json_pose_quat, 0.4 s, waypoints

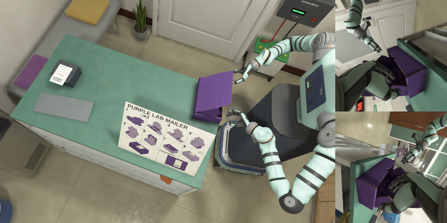R 395 -131 996, 87 0 -50, 2 100 3, 39, tips 12 14 104, 18 65 105, 3 65 105. L 394 124 995, 87 1 -49, -3 100 -4, 25, tips 13 -20 104, 18 -58 105, 3 -58 105. Base. Camera 714 607 2101, -1 -39 -92, -98 -17 8
{"right": {"position": [0.395, -0.131, 0.996], "rotation": [0.502, 0.017, 0.865, 0.008], "gripper": 0.039, "thumb": [0.012, 0.014, 0.104], "index": [0.018, 0.065, 0.105], "middle": [0.003, 0.065, 0.105]}, "left": {"position": [0.394, 0.124, 0.995], "rotation": [0.504, -0.025, 0.863, -0.010], "gripper": 0.025, "thumb": [0.013, -0.020, 0.104], "index": [0.018, -0.058, 0.105], "middle": [0.003, -0.058, 0.105]}, "base": [0.000, 0.000, 0.000]}

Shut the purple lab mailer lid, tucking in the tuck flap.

{"right": {"position": [0.394, -0.130, 0.996], "rotation": [0.503, 0.017, 0.864, 0.008], "gripper": 0.053, "thumb": [0.012, 0.007, 0.104], "index": [0.018, 0.072, 0.105], "middle": [0.003, 0.072, 0.105]}, "left": {"rotation": [0.505, -0.024, 0.863, -0.009], "gripper": 0.026, "thumb": [0.013, -0.021, 0.104], "index": [0.018, -0.057, 0.105]}}
